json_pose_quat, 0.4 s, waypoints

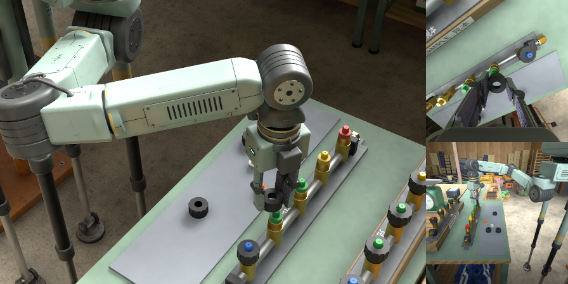R 661 -101 134, -1 0 -100, -51 -86 0, 33. Camera 985 -719 916, -42 59 -69, 82 58 0
{"arm": {"position": [0.661, -0.101, 0.134], "rotation": [0.000, 0.965, -0.262, -0.003], "gripper": 0.033}}

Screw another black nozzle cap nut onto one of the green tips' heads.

{"arm": {"position": [0.672, -0.099, 0.128], "rotation": [0.002, 1.000, -0.030, -0.001], "gripper": 0.027}}
